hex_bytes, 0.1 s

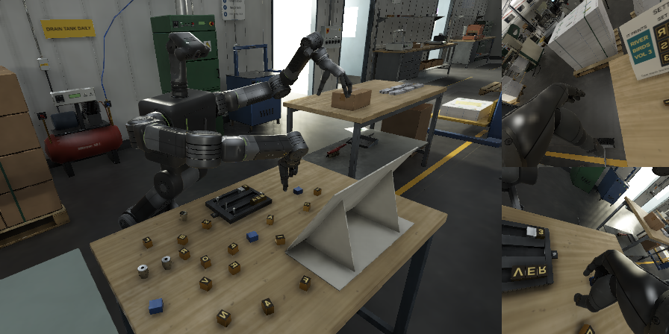R 106 538 987, -1 100 -1, -4 0 100, 24, tips 15 20 125, 15 74 126, 6 43 74, -10 41 65, -22 40 59. L 328 257 1233, 0 100 0, -88 0 47, 96, tips 15 12 123, 21 -106 124, 4 -106 125, -13 -107 122, -28 -104 102. Base. Camera 612, -2 42 91, 100 4 0

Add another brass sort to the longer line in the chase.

6CA89B7FE7FB80C9FDBF78008008008008008008008008008008008008067FB80E800800800800800800000800800800800800800800800800800800800800800800800800800
